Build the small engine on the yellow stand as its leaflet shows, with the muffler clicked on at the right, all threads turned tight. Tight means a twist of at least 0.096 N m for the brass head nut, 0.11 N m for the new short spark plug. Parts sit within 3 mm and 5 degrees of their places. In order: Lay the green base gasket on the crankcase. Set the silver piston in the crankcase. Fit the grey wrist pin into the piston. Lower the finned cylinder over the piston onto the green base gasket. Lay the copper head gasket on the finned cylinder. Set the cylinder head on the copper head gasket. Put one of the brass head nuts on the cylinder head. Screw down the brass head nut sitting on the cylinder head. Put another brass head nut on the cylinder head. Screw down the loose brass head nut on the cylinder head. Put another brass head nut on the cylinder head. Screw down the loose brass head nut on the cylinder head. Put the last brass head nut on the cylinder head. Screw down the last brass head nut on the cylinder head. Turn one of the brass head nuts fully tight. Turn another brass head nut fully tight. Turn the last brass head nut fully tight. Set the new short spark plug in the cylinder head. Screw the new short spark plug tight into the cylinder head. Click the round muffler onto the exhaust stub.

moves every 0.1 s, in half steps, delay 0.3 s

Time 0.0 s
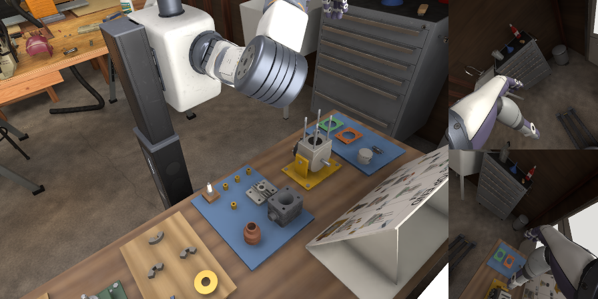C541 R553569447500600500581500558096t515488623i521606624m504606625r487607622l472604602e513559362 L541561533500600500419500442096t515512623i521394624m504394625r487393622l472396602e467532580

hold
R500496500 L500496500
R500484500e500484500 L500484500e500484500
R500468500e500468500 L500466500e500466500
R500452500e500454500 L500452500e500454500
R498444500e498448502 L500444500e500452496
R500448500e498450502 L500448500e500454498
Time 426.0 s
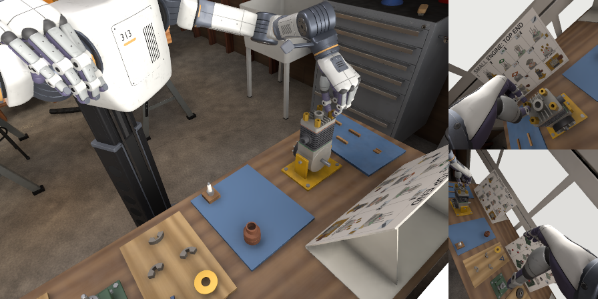C541 R440543342500600500591500458096t515488623i521606624m504606625r487607622l472604602e346533334 L559613406500600501474499596000t515464624i516442625m507456569r490460561l479461555e528591502

L500500500500536502500m500500497r500499497l500499498
L500500500500536502500
L500498500500534500500m500500497r500499498l500499498
L500498500500534500500
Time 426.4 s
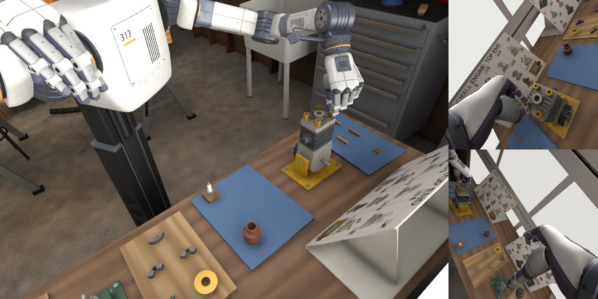C541 R440543341500600500591500458096t515488623i521606624m504606625r487607622l472604602e346533334 L559613406500600500502500600000t515464624i516442625m507456566r490460558l479460553e529590500

L500498500500534500500
L500500500500536500500m500499498r499499499l500499499
L500498500500534500500
L500498500500522500500
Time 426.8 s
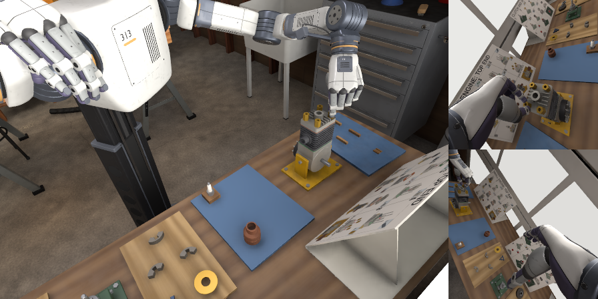C541 R440543341500600500591500458096t515488623i521606624m504606625r487607622l472604602e346533334 L559613406500600500527500596000t515464624i516442625m507456564r490459557l478459551e529589495

Lr500498499
hold
hold
hold
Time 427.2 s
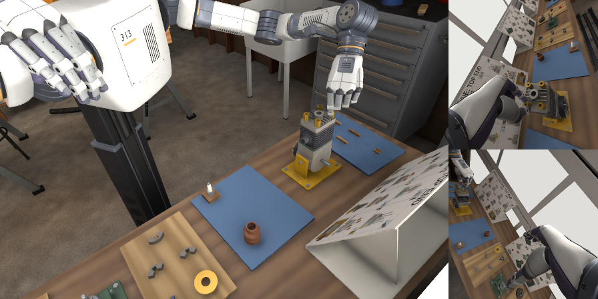C541 R440543341500600500591500458096t515488623i521606624m504606625r487607622l472604602e346533334 L559613406500600500539500592001t515464624i516442625m507455562r490458556l478459551e530588492

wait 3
L500496500500494500500t502485495i502513495
L500494500500488500500t500501500i500501500
L500492500500484500500t500502500i500498500
L500490500500486500500t500504500i500496500
hold
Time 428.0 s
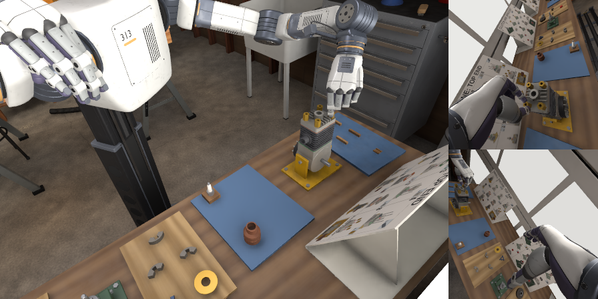C541 R440543341500600500591500458096t515488623i521606624m504606625r487607622l472604602e346533334 L559613406500600500536500593002t515465624i516441625m507455562r490457556l478459551e530588493

L500498500500496500500t500504500i499498500m500500502r500501502l500501501
Lt500502500m500501507r500504504l501502505
L502500500500500500500m500501505r500501505l500501504
Li500499500m499501507r500501503l500501503
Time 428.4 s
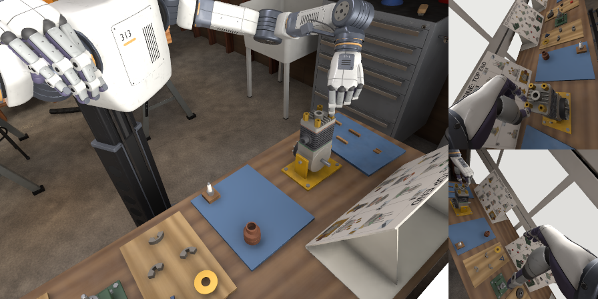C541 R440543342500600500591500458096t515488623i521606624m504606625r487607622l472604602e346533334 L559611406500600500529500596008t515469624i516437625m507455563r490457556l478459551e530588494

L500500500m499500505r500499504l501501504
Lm500500505l501501504
Lr500499503
L500502500m500500502r500500502
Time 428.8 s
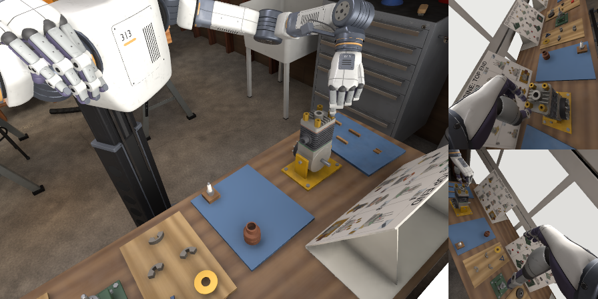C541 R440543341500600500591500458096t515488623i521606624m504606625r487607622l472604602e346533334 L559611406500600500529500596009t515470624i515436625m506457571r490459561l478461556e530588494

Ll500500501
L500502500r500501501
Lr500501501
hold
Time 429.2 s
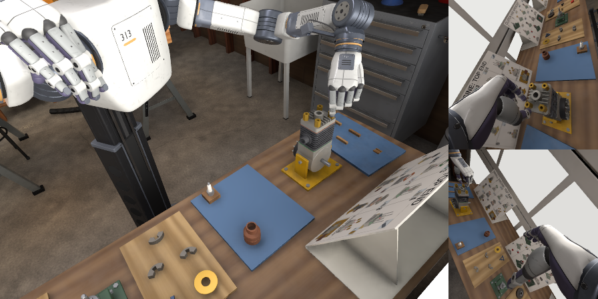C541 R440543341500600500591500458096t515488623i521606624m504606625r487607622l472604602e346533334 L559611406500600500529500596009t515470624i515436625m506457574r490459565l478461559e530588494

hold
L498504500500496500500
L498506500500488500500
L500502500500460500500
L500496500500430500500
L500492500500414500500
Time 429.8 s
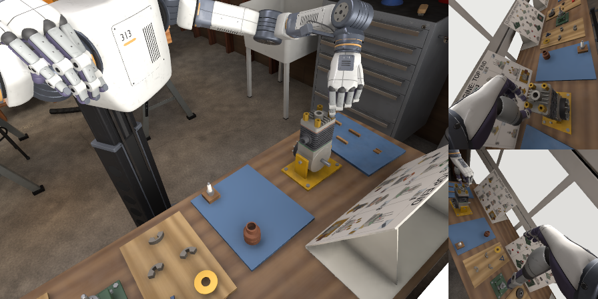C541 R440543341500600500591500458096t515488623i521606624m504606625r487607622l472604602e346533334 L559612406500600500523500597009t515470624i515436625m506457574r490460566l478461560e529589495

L500494500500412500500
L500502500500412500500
L500508498500418500500
L500506498500446500500e500500496
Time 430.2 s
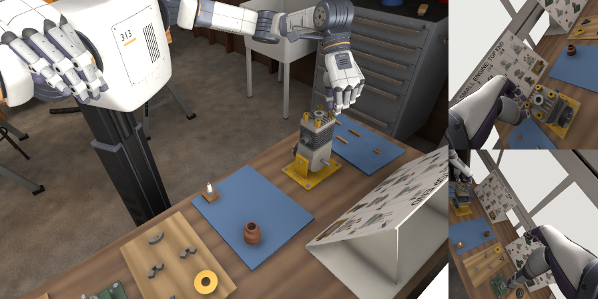C541 R440543342500600500591500458096t515488623i521606624m504606625r487607622l472604602e346533334 L559611406500600501472499596009t515470624i515436625m506457574r490460566l478461560e528590502

L500502498500478500500
hold
L500500500500500500500
L500500500
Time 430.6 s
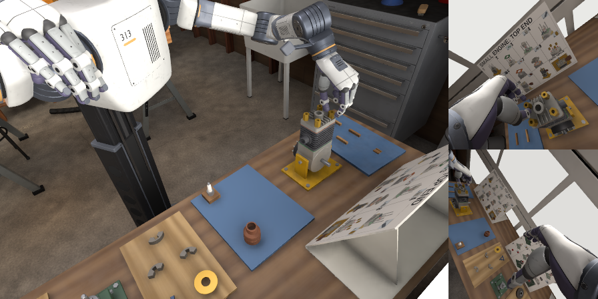C541 R440543341500600500591500458096t515488623i521606624m504606625r487607622l472604602e346533334 L559612406500600500438500578009t515470624i515436625m506457574r490460566l478461560e528591501

Lt500495500i500504500
L500504500
L500506500500502500500t500495500i500505500
Lt500501500i500505500
L500502500500502500500t500501499i500505500
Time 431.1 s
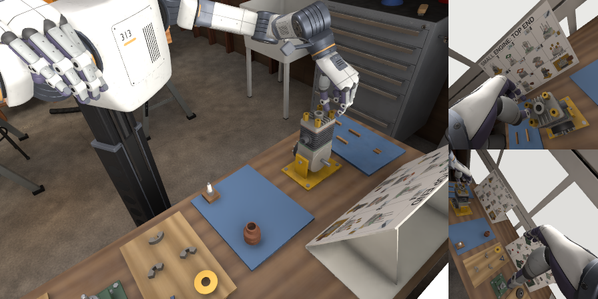C541 R440543341500600500591500458096t515488623i521606624m504606625r487607622l472604602e346533334 L559612406500600500438500578005t515467625i515439625m506457574r490460566l478461560e528591501

L500502500500506500500t501493498i501505498
L500502500500516500500t502482495i503515494m500500497r500500498l501499498
L498500502500550500500t503473490i505523489r500500497
L498500502500582500500t503471488i505526487m500500497r500500497l501500497
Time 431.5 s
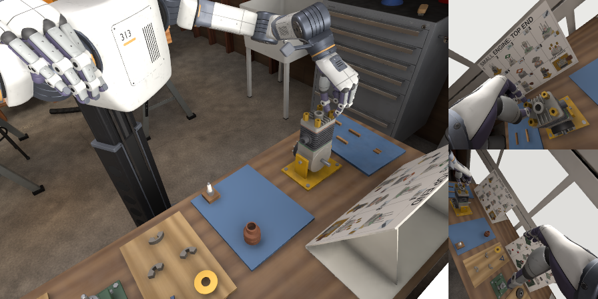C541 R440543341500600500591500458096t515488623i521606624m504606625r487607622l472604602e346533334 L559613406500600500439500579004t515468624i516441626m506457574r490460566l478461560e528591502

L500500500500576500500t503473488m500500497r500500497l500500497
L500498500498554502500t503474489m500500497r500500497
L500498500500540502500m500500497r500500497l500500498
L500500500500536500500m500500497r500500497l501499498
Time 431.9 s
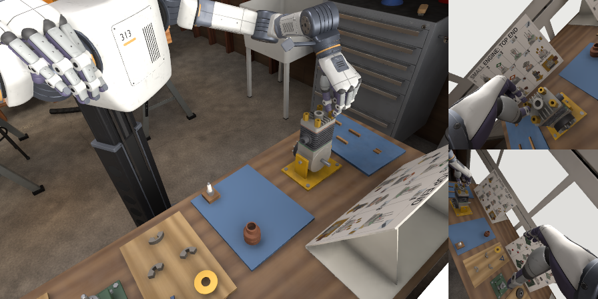C541 R440543342500600500591500458096t515488623i521606624m504606625r487607622l472604602e346533334 L559613406500600501479499598000t515465624i516442625m506456570r490460562l479461556e528590502

L500500500500534500500
L500498500500534500500m500500497r500499498l500499498
L500498500500534500500
L500500500500536500500m500500497r500499498l500499498
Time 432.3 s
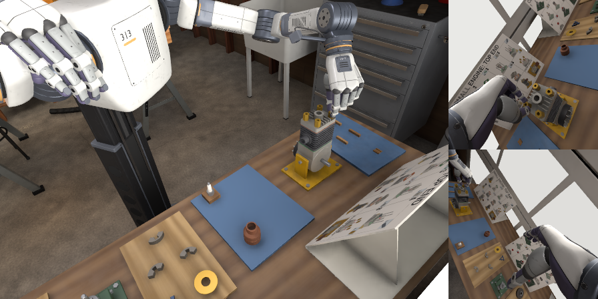C541 R440543341500600500591500458096t515488623i521606624m504606625r487607622l472604602e346533334 L559613406500600500506500600001t515465624i516442625m506456567r490460559l479460553e529589499

L500500500500536500500
L498498500500532500500
L500498500500520500500t504473488m500499499r499499499l500499499
hold
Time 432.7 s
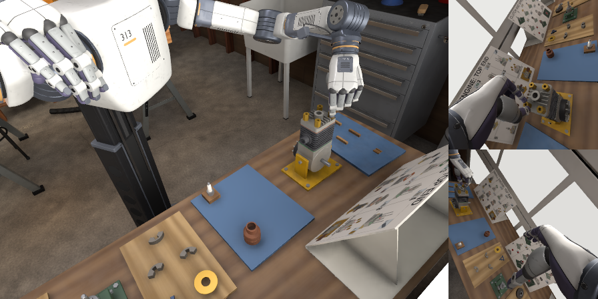C541 R440543341500600500591500458096t515488623i521606624m504606625r487607622l472604602e346533334 L559613406500600500530500595001t515465624i516442625m507456564r491459557l479459551e530588494

L498498500500502500500
hold
hold
hold
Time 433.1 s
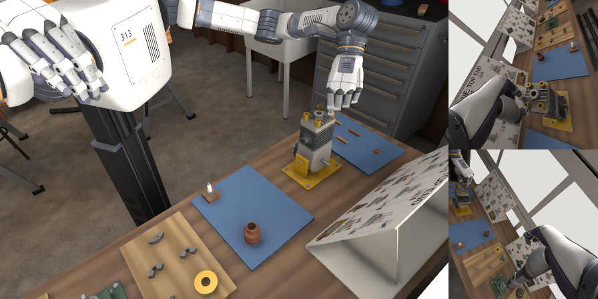C541 R440543341500600500591500458096t515488623i521606624m504606625r487607622l472604602e346533334 L559613406500600500539500592001t515465624i516442625m507455563r490458556l478458551e530587492

hold
L500498500500498500500t503474489i505524488r500499500
L500498500500494500500t501487496i502512496
L500496500500488500500t500501500i500499500r500501500
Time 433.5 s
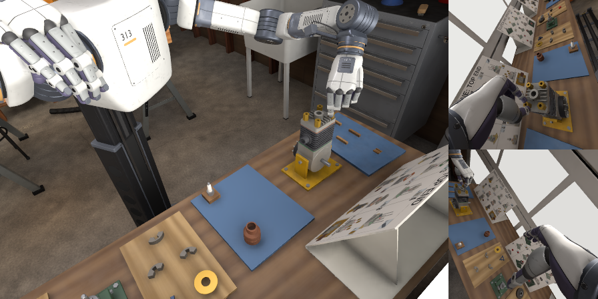C541 R440543341500600500591500458096t515488623i521606624m504606625r487607622l472604602e346533334 L559613406500600500539500592001t515465624i516442625m507455563r490458556l478458551e530587492

L500494500500486500500t500502500i500498500r500501500
L500492500500486500500t500504500i499496500
L500494500
L500498500500496500500t500503500m500500502r500500502l500501501
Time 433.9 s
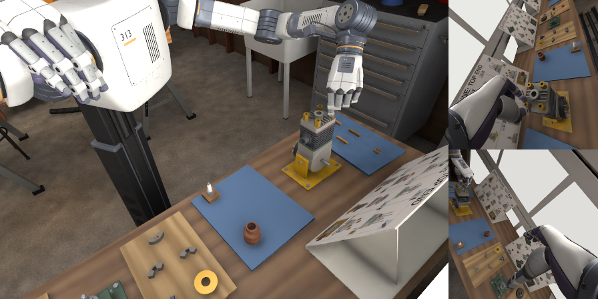C541 R440543341500600500591500458096t515488623i521606624m504606625r487607622l472604602e346533334 L559612406500600500533500594004t515467624i516440625m507455563r490458556l478458550e530587494

Li500499500r500501504l501503503
Lm500501507r500501507l500501503
Lm500501504l500500505
L500504500500496500500m500501506r500500504l500501505
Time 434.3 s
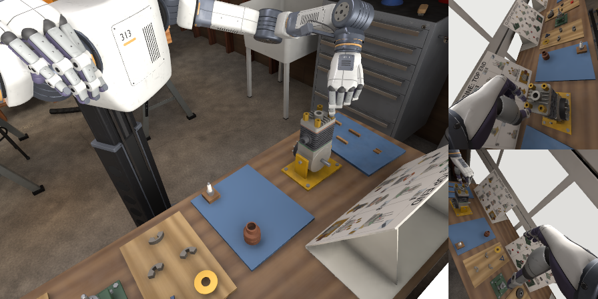C541 R440543341500600500591500458096t515488623i521606624m504606625r487607622l472604602e346533334 L559611406500600500529500596009t515470624i515437625m507455564r490459558l478459552e530587494

L500506500500488500500m499500505l500500503
L500502500502460500500m499500505r500500502l500500502
L500494500502432500500m500500502r500500502
L500492500500418500500m500500501e497500544
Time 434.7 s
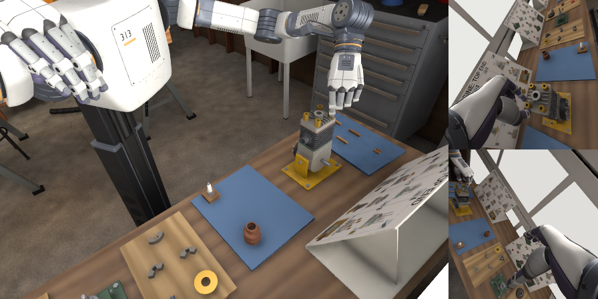C541 R440543341500600500591500458096t515488623i521606624m504606625r487607622l472604602e346533334 L559612405500600500526500597009t515470624i515437625m507457571r490459564l478460557e530588495

L500496500498414498500m500500501
L500502500498412498500l501501501
L498506498498418500500
L500506498500446500500
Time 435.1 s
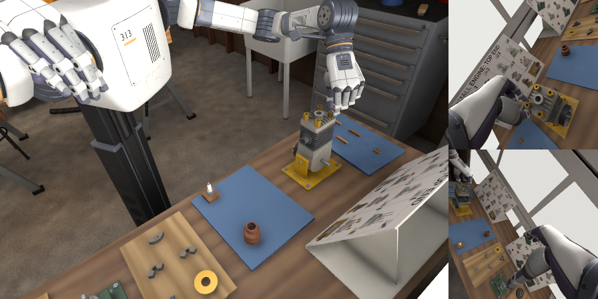C541 R440543342500600500591500458096t515488623i521606624m504606625r487607622l472604602e346533334 L559611406500600501473499596009t515470624i515437625m506457574r490459566l478460558e529588502

L502502498500478500500
hold
hold
hold
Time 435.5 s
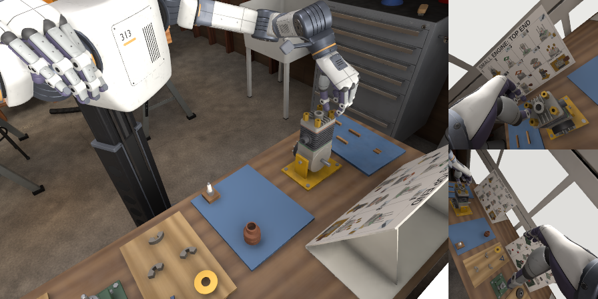C541 R440543341500600500591500458096t515488623i521606624m504606625r487607622l472604602e346533334 L559612405500600500439500579009t515470624i515437625m506457574r490459566l479461559e529590502

hold
L498502500t500495500i500505500
L498504500
L500506502500502500500t500495500i500505500
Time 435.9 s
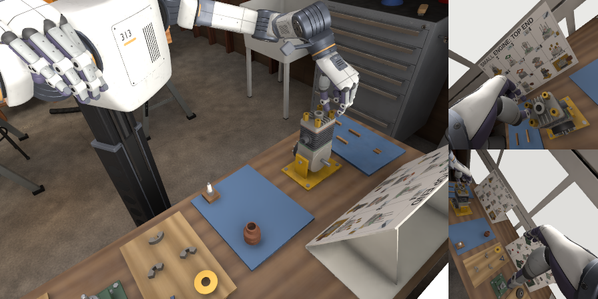C541 R440543342500600500591500458096t515488623i521606624m504606625r487607622l472604602e346533334 L559612405500600500439500579008t515470624i515437625m506457574r490459566l479461559e529590502

L500504502500504500500t501501500i501505500
L500502500500506502500t501494498i501506498
L500502500502508502500t502484494i503516493m500500497r500500498l500500498
L500500500500516500500t503474490i505525488r500500497
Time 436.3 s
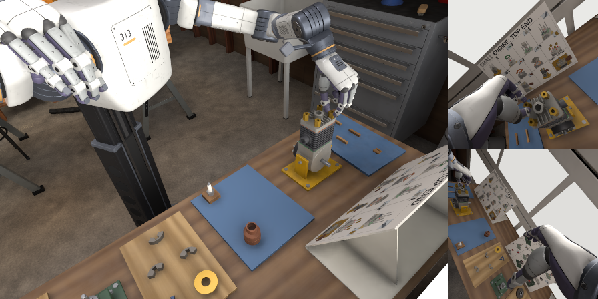C541 R440543342500600500591500458096t515488623i521606624m504606625r487607622l472604602e346533334 L559613406501600500440500580004t515467625i516441626m506457574r490459566l479461559e528590503

L500500500500526500500t503473488i505526487m500500497l501500497
L500498500500532500500m500500497r500500497
L500498500500534500500m500500497r500500497l501499498
L500498500500536500500t502474489m500500497r500500497l500500498
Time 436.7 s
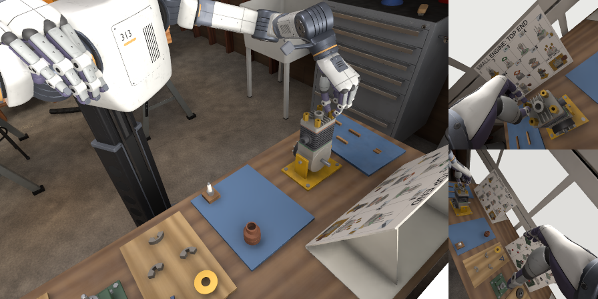C541 R440543341500600500591500458096t515488623i521606624m504606625r487607622l472604602e346533334 L559613406500600500449500586001t515465624i516443625m506456572r490460563l479461557e528590503

L498500500500536500500m500500497r500500497l500500498
L498500500500534500500
L498498500500534500500m500500497r500499497l500499498
L500498500500536500500
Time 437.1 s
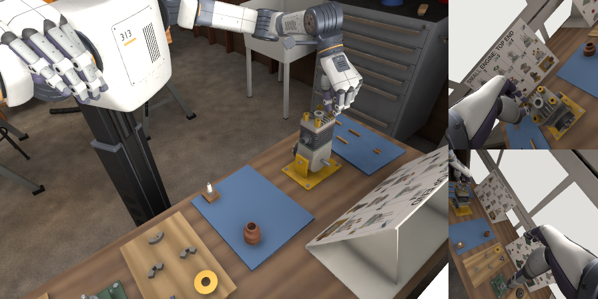C541 R440543341500600500591500458096t515488623i521606624m504606625r487607622l472604602e346533334 L559613406500600501475500597001t515465624i516442625m506456567r490460559l479460554e529589503

L500500500500536500500m500500497l500499498
L498498500500534500500r499499499
L498498500500532500500
L500500500500522502500m500499499r500499499l500499499
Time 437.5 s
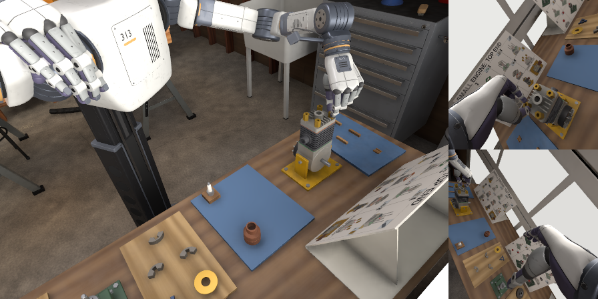C541 R440543341500600500591500458096t515488623i521606624m504606625r487607622l472604602e346533334 L559613406500600500497500600001t515465624i516442625m506456565r490459557l479459552e529589501

hold
L498498500500502500500
hold
Lt501480492i504520491r500499500
